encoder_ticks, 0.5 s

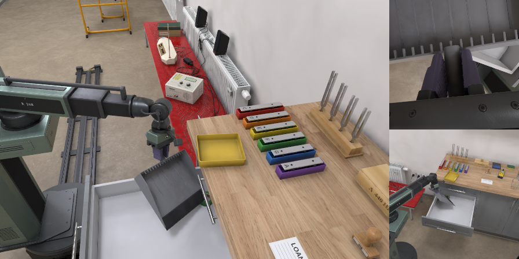R joints 22 97 78 -16 -91 -151, 561 -265 213, -12 -26 -96, -77 -59 25, 22. Torso joints 534. Base. Camera 510 -1014 963, 18 74 -65, 97 -23 0
2301,97,78,1862,1018,331,22,534,0,0,2048

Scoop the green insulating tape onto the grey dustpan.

2307,99,80,1865,1013,330,0,534,0,0,2048
